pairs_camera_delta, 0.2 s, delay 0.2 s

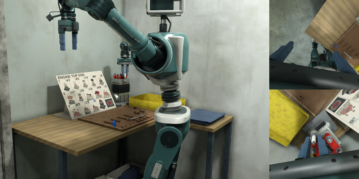R -72 -116 2135, -1 98 17, -96 4 -26, 20. L -301 -193 1312, -1 98 18, 23 -17 96, 110. Base. Camera 1330, 2 -98 -18

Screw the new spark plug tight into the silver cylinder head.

R: position x=+0 y=+0 z=+0 rotation rx=+0.0 ry=+4.0 rz=+0.7 grip=-20 | L: position x=+0 y=+0 z=+0 | base forward=+0 left=+0 turn_left=+0.0
